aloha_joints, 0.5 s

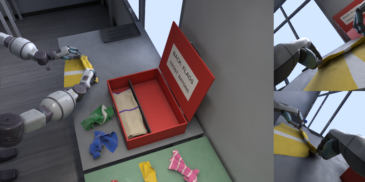R joints 110 34 -108 77 17 11 66, 901 -1 43, 30 45 -84, 48 69 54, 0, tips 16 57 150, 29 64 154, 6 66 153. L joints 64 50 -59 103 -40 -47 98, 853 248 47, 79 1 -62, -62 0 -79, 0, tips 21 -52 152, 28 -70 154, 6 -65 153. Torso joints 406. Base. Camera 848 -1112 1254, 20 59 -78, 95 -32 0
[1.123, 0.872, -1.028, 1.802, -0.698, -0.814, 1.705, 0.00, 0.021, -0.052, 0.152, 0.028, -0.070, 0.154, 0.006, -0.065, 0.153, 1.928, 0.595, -1.886, 1.350, 0.303, 0.185, 1.153, 0.00, 0.016, 0.057, 0.150, 0.029, 0.064, 0.154, 0.006, 0.066, 0.153, 0.406, 0.000, 0.000, 0.000]

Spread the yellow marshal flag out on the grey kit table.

[1.101, 0.860, -1.023, 1.783, -0.735, -0.807, 1.727, 0.00, 0.025, -0.077, 0.140, 0.029, -0.051, 0.147, 0.007, -0.060, 0.149, 1.854, 0.598, -1.807, 1.320, 0.295, 0.217, 1.100, 0.00, 0.025, 0.078, 0.141, 0.029, 0.047, 0.146, 0.007, 0.058, 0.150, 0.406, 0.000, 0.000, 0.000]
